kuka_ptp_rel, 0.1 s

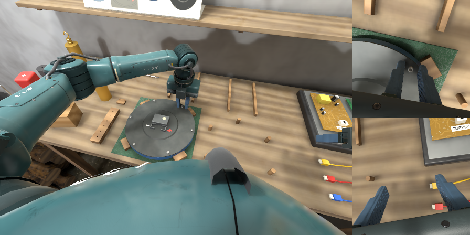R joints 77 91 -89 128 -117 56 40, 412 -364 133, 49 4 -87, 9 -100 0, 76. L joints 70 22 -81 78 -108 87 54, 515 94 45, 0 0 -100, -1 -100 0, 22. Torso joints 397. Base. Head 14 53. Camera 101 18 517, 58 15 -80, 24 -97 0

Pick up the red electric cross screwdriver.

L: PTP_REL {A1 0.83, A2 0.43, A3 0.44, A4 0.89, A5 0.66, A6 1.03, A7 0.30}
